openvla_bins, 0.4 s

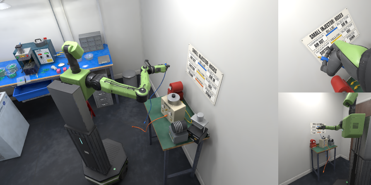R 239 -242 1584, 56 -34 76, 83 17 -53, 1, tips 18 35 105, 18 58 107, 7 45 62, -10 44 56. Base. Camera 2131, -7 -76 -65

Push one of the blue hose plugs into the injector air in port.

128 85 89 159 137 121 0 128 128 128 128 128 128 128 128 128 128 128 128 128 128 128
